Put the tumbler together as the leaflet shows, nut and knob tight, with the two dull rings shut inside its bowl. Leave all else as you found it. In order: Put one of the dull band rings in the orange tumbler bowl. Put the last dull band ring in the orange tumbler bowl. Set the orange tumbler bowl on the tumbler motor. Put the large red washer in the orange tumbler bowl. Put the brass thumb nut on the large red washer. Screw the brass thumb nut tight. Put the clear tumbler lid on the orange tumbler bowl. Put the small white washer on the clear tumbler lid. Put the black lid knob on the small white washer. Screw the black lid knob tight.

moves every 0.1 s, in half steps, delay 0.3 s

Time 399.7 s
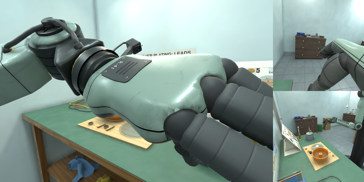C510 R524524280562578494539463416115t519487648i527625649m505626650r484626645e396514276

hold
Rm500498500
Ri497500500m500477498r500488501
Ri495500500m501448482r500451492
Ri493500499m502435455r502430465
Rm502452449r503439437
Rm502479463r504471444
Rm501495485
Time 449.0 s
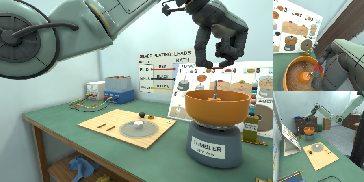C510 R555505350501600501598498517011t522535629i523576631m508553580r487550571e457491306

R500520498
R500516500
R500524500
R500536500
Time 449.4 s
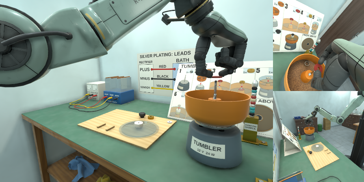C510 R555512350502600502598498517011t522535629i523576631m508553580r487550571e455493305

R500546500
R500548500
R498538500
R500522500
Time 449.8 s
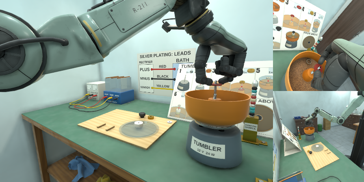C510 R555519350502600502598498517011t522535629i523576631m508553580r487550571e453494304

R500510500
hold
hold
hold
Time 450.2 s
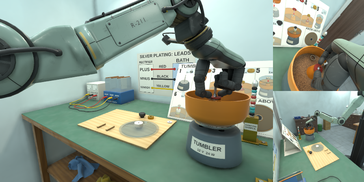C510 R555526350502600502598498517011t522535629i523576631m508553580r487550571e451496303

Rt500501500
Ri500499500
Rt500499500i500501500
hold
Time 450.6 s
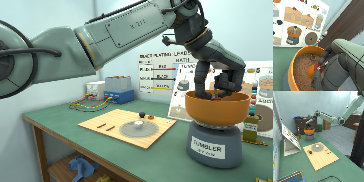C510 R555526350502600502598497517011t522535629i523576631m508553580r487550571e451496303

Rt500499500i500502500
Rt500496500i499505500m500499503r500499503
Rt500498500m500499506r500498505
Rm500500507r500499506
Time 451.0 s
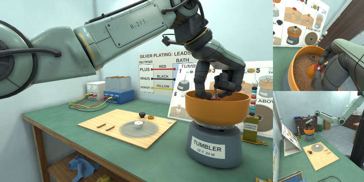C510 R555526350502600502598497517012t522534629i523577631m508553580r487550571e451496303

R500498500m500500505r500499505
R500490500m500500503
R500478500m500500502
R500462500r500500501
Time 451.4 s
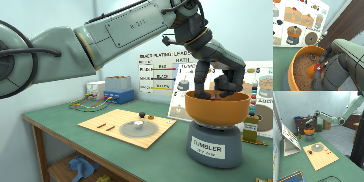C510 R555526350502600502598497517016t522532629i523581631m508552588r487549578e451496303

R500448500
R500438500
R500436500
R500440502
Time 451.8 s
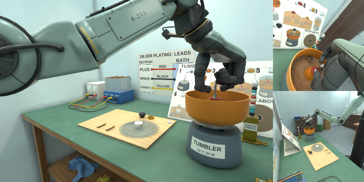C510 R555518350503600503598497517016t522532629i523582631m508552589r487548579e453494304

R500454500
R500476500
R500492500
hold
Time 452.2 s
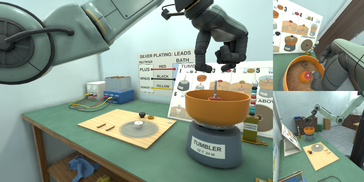C510 R555505350503600502598497517016t522532629i523582631m508552589r487548580e457491306

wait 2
Rt501497504i500504506m500500505
Rt501486515i501518517m499502524
Rt502469519i504533518m498526549
Rt498463514i504533511m500564553
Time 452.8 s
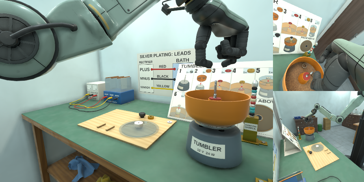C510 R555504350502600502598497517017t522531630i523583632m508552590r487548580e458490306

Rt499470505i506523502m501562535
Rt497484499i505510499m502546511
Ri504505499m501521500
Rt498498499
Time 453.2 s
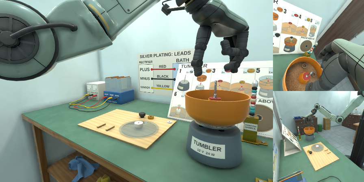C510 R555504350502600502598497517101t522493649i527621650m507605650r487548580e458490306

hold
hold
hold
R484508525502488484500t500508501i500494501m500497500
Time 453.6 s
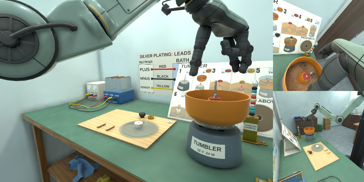C510 R555504350502600502598497517115t520487647i531626649m508625650r487548580e458490306

R465518551504474468500t500512501i500491501m500493500
R454524565505466460500t500514501i500489500m500490500
R450526570510462457500t500512500i500490500m500489500
R450534572514458460500t499511500i500490500m500489500
R451540577515456464500t499511500i500489500m500489500
